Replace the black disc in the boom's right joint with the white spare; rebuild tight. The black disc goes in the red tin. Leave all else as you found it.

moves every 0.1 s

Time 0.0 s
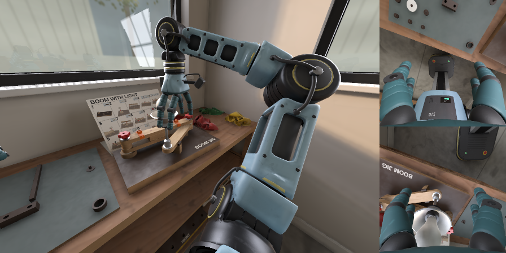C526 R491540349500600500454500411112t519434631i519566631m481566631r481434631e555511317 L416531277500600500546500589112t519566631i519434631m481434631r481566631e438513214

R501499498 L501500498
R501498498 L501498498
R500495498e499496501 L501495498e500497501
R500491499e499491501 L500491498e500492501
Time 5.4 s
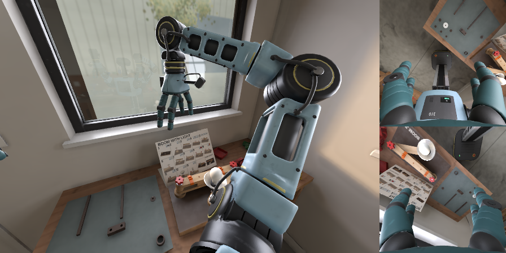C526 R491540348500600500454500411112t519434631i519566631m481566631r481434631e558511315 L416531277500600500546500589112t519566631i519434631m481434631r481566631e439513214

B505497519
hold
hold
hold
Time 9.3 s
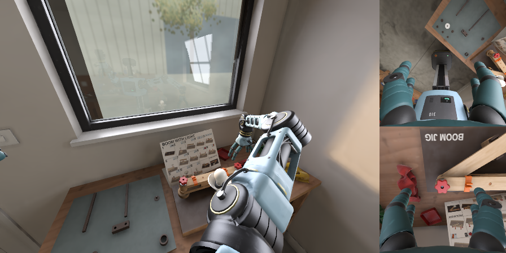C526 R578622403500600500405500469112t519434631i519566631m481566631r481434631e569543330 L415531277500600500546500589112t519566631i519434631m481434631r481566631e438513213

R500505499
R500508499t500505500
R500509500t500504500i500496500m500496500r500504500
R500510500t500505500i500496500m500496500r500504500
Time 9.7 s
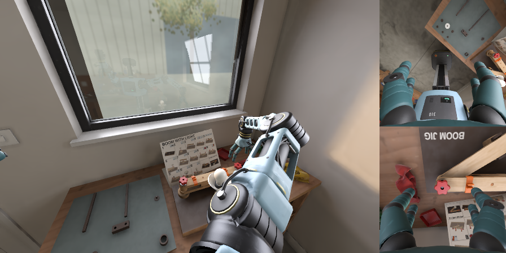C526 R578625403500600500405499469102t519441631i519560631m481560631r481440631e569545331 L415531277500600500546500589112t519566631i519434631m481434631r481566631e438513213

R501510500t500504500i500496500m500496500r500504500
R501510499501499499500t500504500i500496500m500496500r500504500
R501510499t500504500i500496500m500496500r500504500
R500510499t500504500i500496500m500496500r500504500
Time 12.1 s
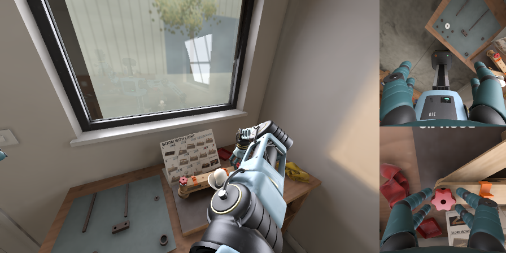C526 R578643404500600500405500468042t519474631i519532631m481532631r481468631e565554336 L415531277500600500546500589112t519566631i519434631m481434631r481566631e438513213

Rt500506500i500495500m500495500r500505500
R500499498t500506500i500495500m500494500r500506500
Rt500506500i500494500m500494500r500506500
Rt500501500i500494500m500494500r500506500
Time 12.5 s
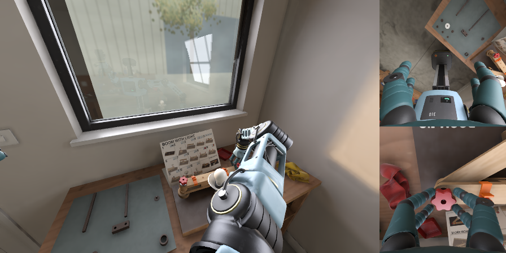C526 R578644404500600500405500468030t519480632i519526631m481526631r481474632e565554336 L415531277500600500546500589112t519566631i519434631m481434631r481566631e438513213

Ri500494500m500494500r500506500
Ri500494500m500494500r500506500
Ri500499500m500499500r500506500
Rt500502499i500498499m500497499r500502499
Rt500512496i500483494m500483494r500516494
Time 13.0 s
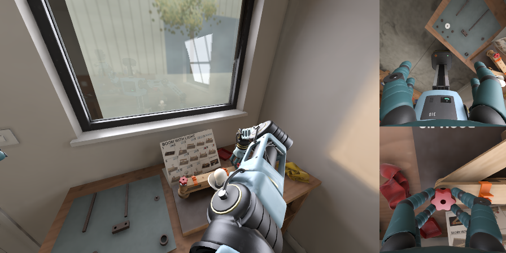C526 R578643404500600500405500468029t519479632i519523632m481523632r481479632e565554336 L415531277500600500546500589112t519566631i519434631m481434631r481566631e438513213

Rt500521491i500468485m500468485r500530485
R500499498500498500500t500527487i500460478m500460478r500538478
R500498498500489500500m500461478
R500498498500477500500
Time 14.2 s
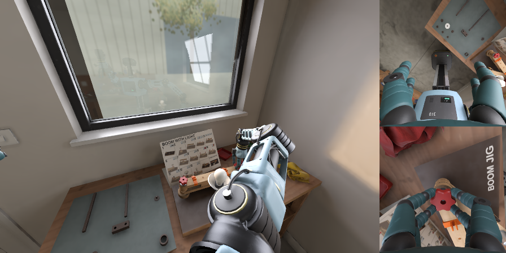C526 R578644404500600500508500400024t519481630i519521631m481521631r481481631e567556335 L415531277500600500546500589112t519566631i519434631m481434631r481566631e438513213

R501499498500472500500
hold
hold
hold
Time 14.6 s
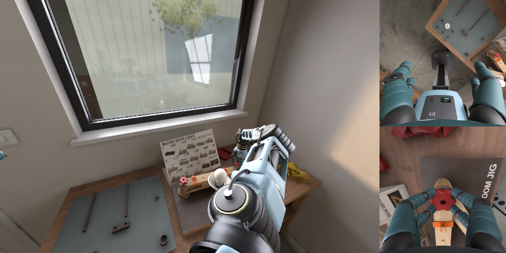C526 R578644404500600500532500405024t519481630i519521631m481521631r481481631e567556335 L416531277500600500546500589112t519566631i519434631m481434631r481566631e438513213

hold
Rt500519492i500470486m500470486r500529486
R501498498t500507498i500489497m500489497r500511497
R501487497t500499500i500501500m500501500r500499500
R498476496t500497500i500503500m500503500r500497500
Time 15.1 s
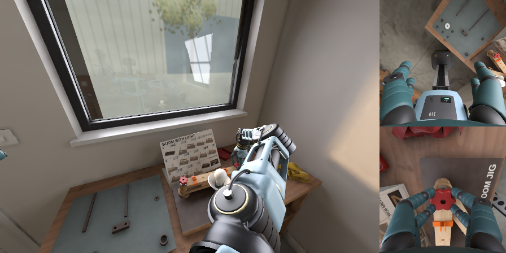C526 R578642404500600500532499405028t519479631i519523631m481522632r481479631e567556334 L416531277500600500546500589112t519566631i519434631m481434631r481566631e438513213

R484472493501504500500t500496500i500505500m500505500r500496500e511484488
R465476487501507500500t500483500i500516499m500516499r500483499
R447486483500510500500t500482501i500516500m500517500r500482500
R435492480500512500500t500486500m500513500r500486500
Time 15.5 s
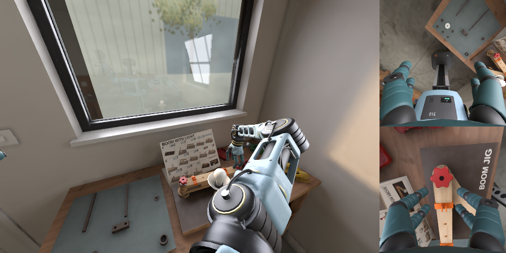C526 R566635401501600501525500403057t519463631i519536631m481536631r481464631e570549331 L415531277500600500546500589112t519566631i519434631m481434631r481566631e437513214

R428497478499513501500
R426498477500513501500
R425498476500513501500e494497505
R426498475500513501500
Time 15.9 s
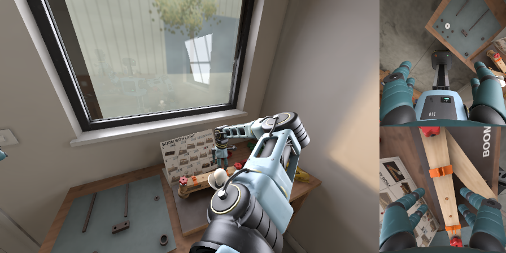C526 R542634393501600501510501400064t519460631i519540631m481540631r481461631e570544330 L416531277500600500546500589112t519566631i519434631m481434631r481566631e438513214

R427498475499514501500
R431499476499516501500
R439500479500526501500
R447501480500538501500
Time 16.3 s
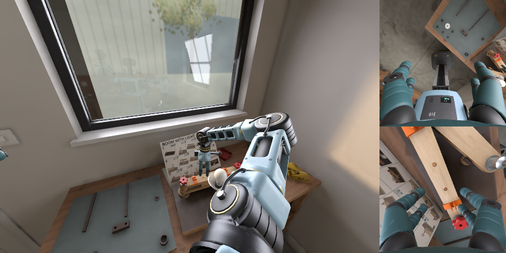C526 R519634386501600500486501401064t519460631i519540631m481540631r481460631e566546334 L416531277500600500546500589112t519566631i519434631m481434631r481566631e438513214

R452501480500547501500
R455501480500552501500
R456502480500553501500
R456502480501552501500
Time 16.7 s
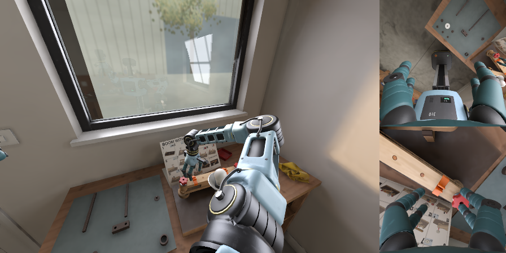C526 R503635380501600500433501425064t519460631i519540631m481540631r481460631e561549338 L416531277500600500546500589112t519566631i519434631m481434631r481566631e438513213

R461502482501547501500
R468502485500539501500 L501500498
R480501490500525501500
R490500494
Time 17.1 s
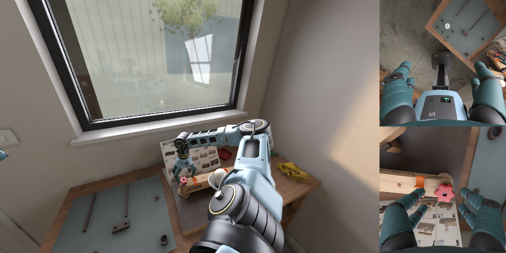C526 R494636376501600500409501459064t519460631i519540631m481540631r481460631e557554342 L416531277500600500546500589112t519566631i519434631m481434631r481566631e438513213

R497499497500504500500
hold
hold
hold
R500503499500503500500t500505500i500495500m500496500r500505500
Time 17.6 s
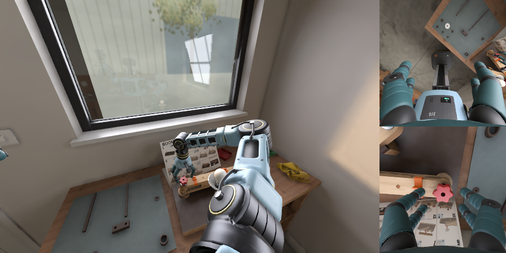C526 R493636376501600500408501460064t519460631i519540631m481540631r481460631e556554342 L416531277500600500546500589112t519566631i519434631m481434631r481566631e438513213

R500507499500505501500
R500511498500507501500t500505500i500495500m500495500r500505500
R501512498500507500500t500505500i500495500m500495500r500505500
R501511498500505500500t500505500i500495500m500495500r500505500
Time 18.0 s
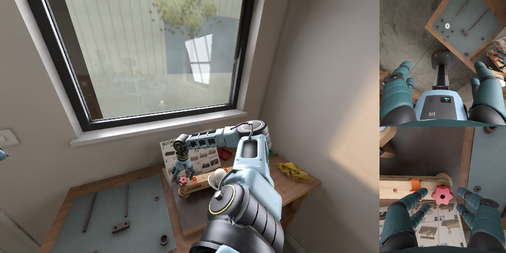C526 R493639376500600500406500467053t519466631i519535631m481535631r481465631e556555342 L416531277500600500546500589112t519566631i519434631m481434631r481566631e438513213

R501510499t500505500i500495500m500495500r500505500
R500509499t500505500i500495500m500495500r500505500
R500508498t500505500i500495500m500495500r500505500
R500506498t500505500i500495500m500494500r500505500
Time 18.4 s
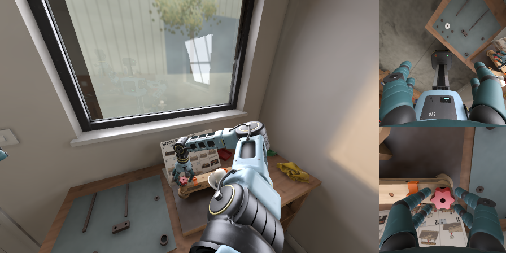C526 R493643376500600500405500469041t519472631i519529631m481530632r481471631e555557343 L416531277500600500546500589112t519566631i519434631m481434631r481566631e438513213

R501503499501500500500t500505500i500494500m500494500r500505500
R501500499t500505500i500494500m500494500r500506500
Rt500505500i500494500m500494500r500506500
Rt500505500i500494500m500494500r500506500
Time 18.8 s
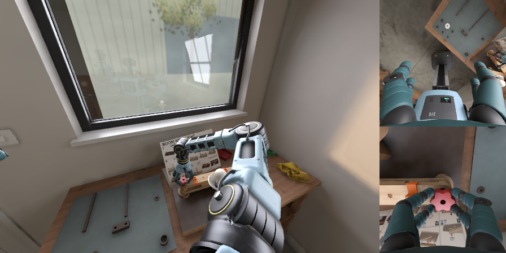C526 R493644376500600500405500469029t519478631i519523631m481523632r481477631e555557343 L416531277500600500546500589112t519566631i519434631m481434631r481566631e438513213

Rt499500500i500499500m500494500r500506500
Rt500505498i500491497m500491497r500508497
Rt500515494i500476490m500476490r500523490
Rt500524489i500464481m500464480r500535481
Rt500526488i500462478m500462478r500538478
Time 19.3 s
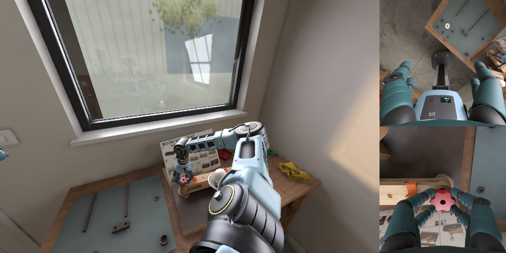C526 R493644376500600500405500469024t519480630i519520631m481520631r481480631e555557343 L416531277500600500546500589112t519566631i519434631m481434631r481566631e438513213

hold
R500498499500498500500t500524489
R500498499500489500500
R500498499500477500500
R500498498500460500500
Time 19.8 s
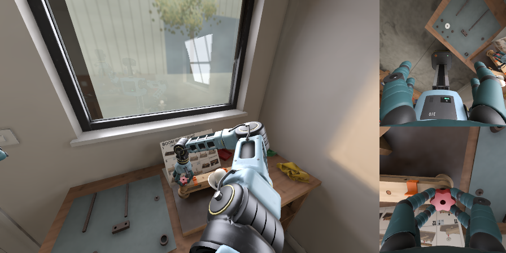C526 R493644376500600500409500458024t519480630i519520631m481520631r481480631e555557343 L416531277500600500546500589112t519566631i519434631m481434631r481566631e438513213

R500498498500447500500
R500498498500438500500
R500498498500434500500
R500498498500433500500
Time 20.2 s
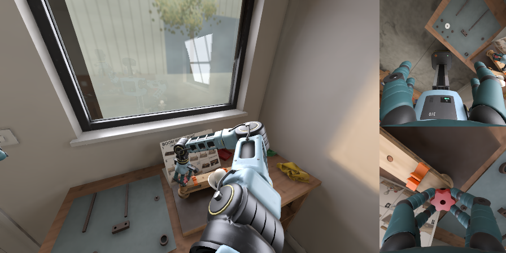C526 R493644375500600500454500411024t519480630i519520631m481520631r481480631e555557343 L416531277500600500546500589112t519566631i519434631m481434631r481566631e438513213

R500498498500435500500
R501499498500444500500
R501499498500456500500
R501499498500472500500
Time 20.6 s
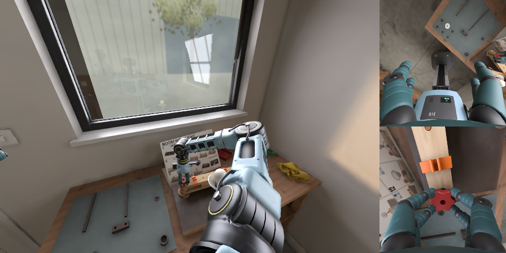C526 R493644376500600500520500402024t519480630i519520631m481520631r481480631e555557343 L416531277500600500546500589112t519566631i519434631m481434631r481566631e438513213

hold
hold
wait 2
Rt500519493i500470486m500470486r500530486
R500498498t500506498i500489497m500489497r500511497
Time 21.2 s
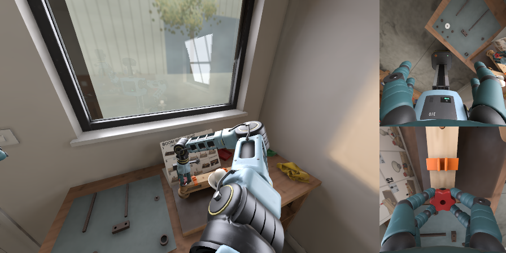C526 R493644376500600500531500405024t519480630i519520631m481520631r481480631e555557343 L416531277500600500546500589112t519566631i519434631m481434631r481566631e438513213

R500489498t500499500i500501500m500501500r500499500e503502499
R499479498502500500500t500497500i500503500m500503500r500497500
R492472495509500500500t500496500i500505500m500505500r500496500
R485472490516500500500t500488500i500511499m500512499r500488499
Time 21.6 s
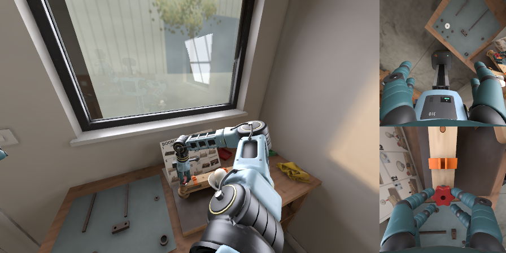C526 R492639375500600503531503405030t519477630i519524631m481523631r481477631e556555342 L416531277500600500546500589112t519566631i519434631m481434631r481566631e438513213

R479480487521500500500t500490501i500510500m500510500r500490500
R477487488523500500500i500507500
R483493491517500501500
hold
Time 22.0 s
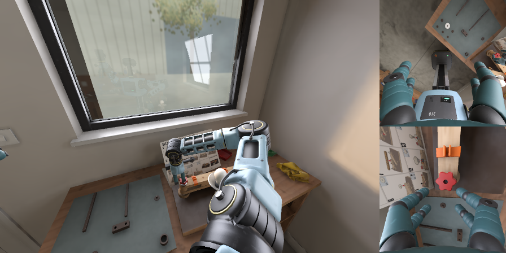C526 R485633373500596526531525408049t519467631i519533631m481533631r481468631e556555343 L416531277500600500546500589112t519566631i519434631m481434631r481566631e438513214

hold
R500499498
hold
hold
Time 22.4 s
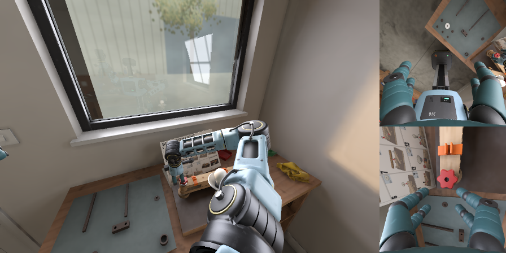C526 R484633372500596529531528409049t519467631i519533631m481533631r481468631e556555342 L416531277500600500546500589112t519566631i519434631m481434631r481566631e438513214

Rt499503501i500499501m500499501r500500501
Rt499519503i500494505m500496504r500504503
Rt500540501i500486508m500487507r500512507
Rt500555491i500481507m500482507r500518507
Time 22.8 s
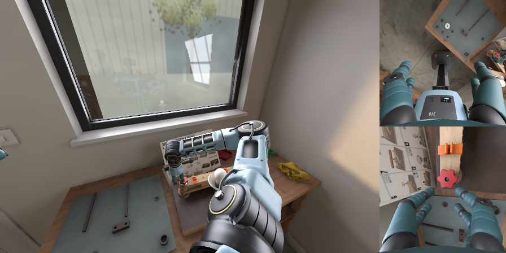C526 R484633372500596529531528409028t518485635i519529636m481530635r481471634e556555342 L416531277500600500546500589112t519566631i519434631m481434631r481566631e438513214

Rt500551483m500482505r500518505
Rt500533483m500487502r500513502
Rt500519488i500489500
Rt499507494i500492500m500496499r500504500
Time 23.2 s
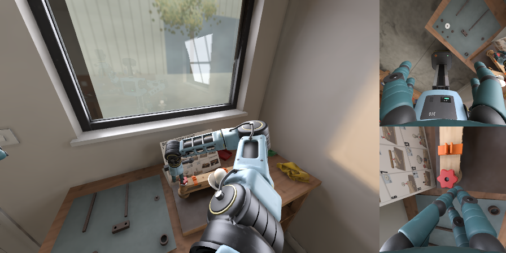C526 R484633372500596529531528409000t519520629i519530641m481513640r481487640e556555342 L416531277500600500546500589112t519566631i519434631m481434631r481566631e438513214

Rt497503496i500481495m500497495r500508494
Rt489492500i500483483m500499484r500505484
Rt485485501i500482470m500502471r500498474
Rt487485501i500489468m500503473r500496473
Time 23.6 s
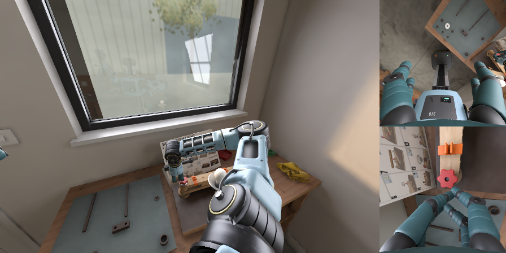C526 R484633372500596529531528409000t509511630i519520631m481509628r481494627e556555342 L416531277500600500546500589112t519566631i519434631m481434631r481566631e438513214

Rt494490501i500495479r500494481
Rt497494500i500501488m500503491
Rt498498500m500504497r500496497
Rt499500500m500502497r500498497
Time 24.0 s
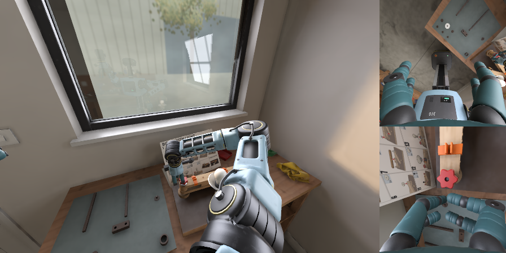C526 R484633372500596529531528409000t502501631i519514608m481513609r481488609e556555342 L416531277500600500546500589112t519566631i519434631m481434631r481566631e438513214

R500505498i500499498m500500497r500499497
R500516498t499501500m500499497r500500497
R501525498
R503528499t499500501i500499499
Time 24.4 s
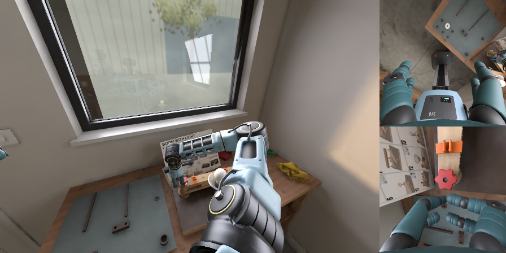C526 R484637372500596529531527409000t502501631i519513606m481513606r481487606e555557343 L416531277500600500546500589112t519566631i519434631m481434631r481566631e438513214

R508522496t499499501
R515513488
R523504485
R530500488
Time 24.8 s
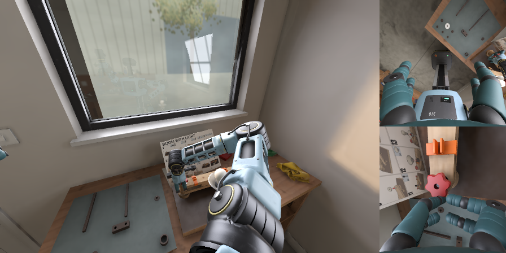C526 R488643370499596529531528409000t501500632i519513606m481513606r481488605e556556342 L416531277500600500546500589112t519566631i519434631m481434631r481566631e439513214

R533500499
R532500512
R524500521
R513499528
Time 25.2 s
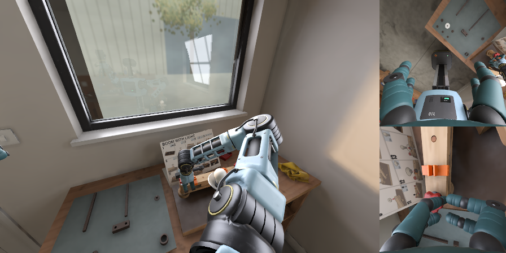C526 R498643372499596529531528409000t501503631i519513606m481513606r481488605e560549340 L416531278500600500546500589112t519566631i519434631m481434631r481566631e438513215

R499499528t500496502
R486498524t500495502
R476498515t499495502
R469498504t499495501
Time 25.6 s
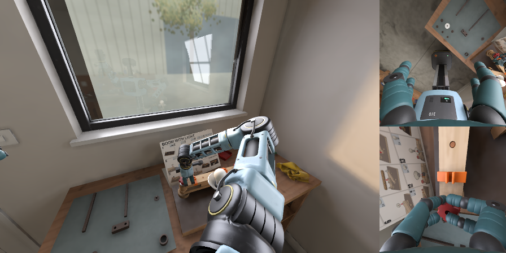C526 R495643380500596529531527409000t502500633i519513606m481513606r481487605e557552341 L416531277500600500546500589112t519566631i519434631m481434631r481566631e438513214

R469498492t498497500
R473498481t498500499
R483498473
R495498470
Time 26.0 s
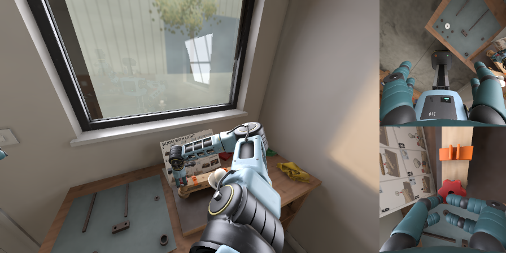C526 R487643376500596529531528409002t501495634i519513606m481513606r481487605e554558343 L416531277500600500546500589112t519566631i519434631m481434631r481566631e438513213

R508499471t499504499
R520499477t499505498
R528499487
R534500499t500504498
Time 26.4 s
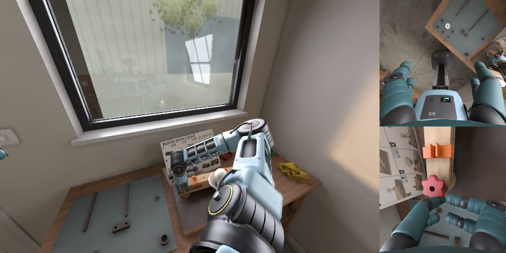C526 R491643369499596529531528409000t501500633i519513606m481513606r481487605e558553342 L416531277500600500546500589112t519566631i519434631m481434631r481566631e439513214

R532499512t500503499e512484490
R525500521
R512499527t499499500
R499499528t499498500
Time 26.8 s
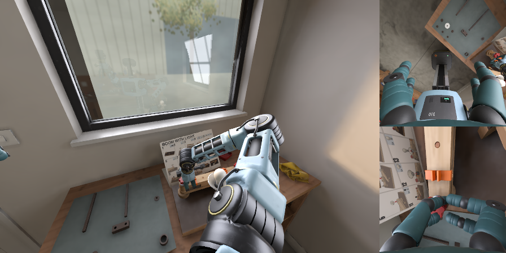C526 R498643374499596529531528409000t501505631i519513606m481513606r481487605e560549339 L416531277500600500546500589112t519566631i519434631m481434631r481566631e438513214

R486498523
R476498516t499496501
R469498505t499494502
R466499492t498495501
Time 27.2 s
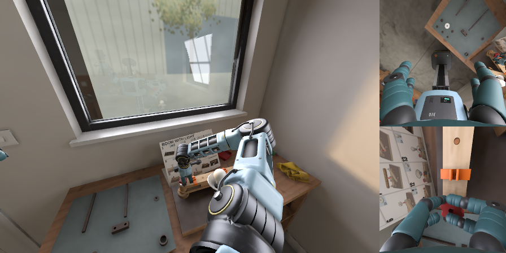C526 R493643381500596529531527409000t502500633i519513606m481513606r481487605e556554341 L415531277500600500546500589112t519566631i519434631m481434631r481566631e437513213

R471499480t498498500
R481498472t498501499
R495498469t498501499
R509498471t499503499
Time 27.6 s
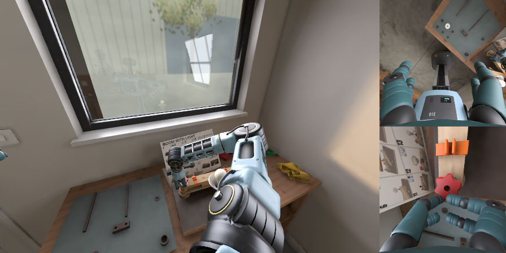C526 R486643374500596529531528409001t501496634i519513606m481513606r481487605e555558343 L416531277500600500546500589112t519566631i519434631m481434631r481566631e438513213

R520499478t499504498
R529499487t499505498
R533500499t499505498
R532500511
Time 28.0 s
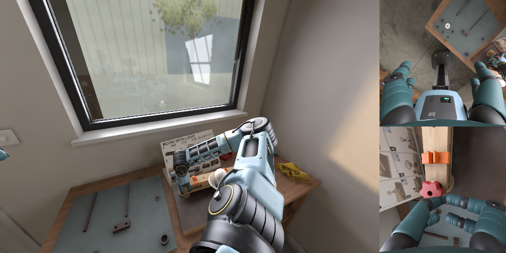C526 R494643369499596529531528409000t501502632i519513606m481513606r481487605e559551341 L416531277500600500546500589112t519566631i519434631m481434631r481566631e439513214

R524500521
R513499527
R499499528
R486498524
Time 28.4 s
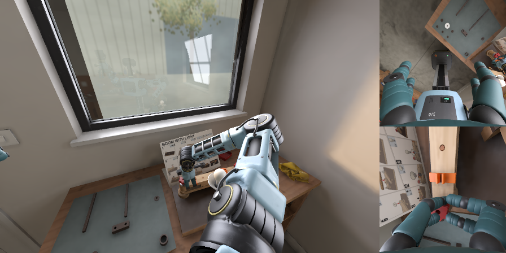C526 R498643377500596529531527409000t501505631i519513606m481513606r481487605e559549339 L416531277500600500546500589112t519566631i519434631m481434631r481566631e438513214

R476498515
R468498505
R467499492t498496500
R471499480t498498499
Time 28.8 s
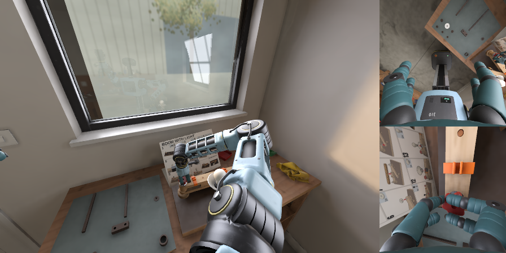C526 R490643380500596529531527409000t501498633i519513606m481513606r481487605e555556342 L415531277500600500546500589112t519566631i519434631m481434631r481566631e437513213

R482498472t498500499
R495498468t499502498
R508498471
R520499477
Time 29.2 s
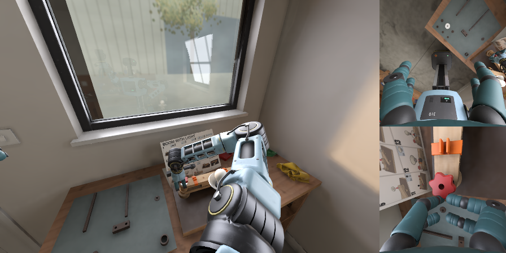C526 R487643372499596529531528409000t501496633i519513606m481513606r481487605e555556343 L416531277500600500546500589112t519566631i519434631m481434631r481566631e438513213

R528499487t498505498
R534500499t498505498
R532500512t498503499
R525500522t498500500e508491493
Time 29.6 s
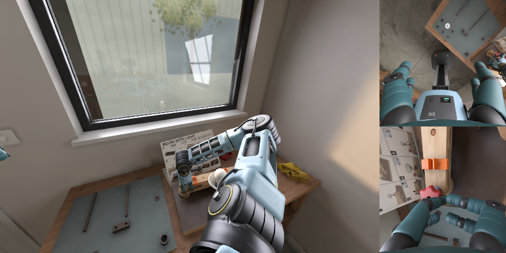C526 R496642370499596529531528409000t501504631i519513606m481513606r481487605e560549340 L416531278500600500546500589112t519566631i519434631m481434631r481566631e438513214

R513500527t498497501
R499499528t498497501
R486498523
R476498515t499494501
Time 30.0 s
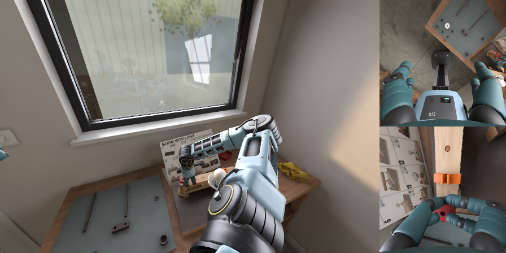C526 R498642379500596529531527409000t501505631i519513606m481513606r481487605e559550340 L416531277500600500546500589112t519566631i519434631m481434631r481566631e438513214

R468498504t498493501
R466499492
R471498481
R482498473
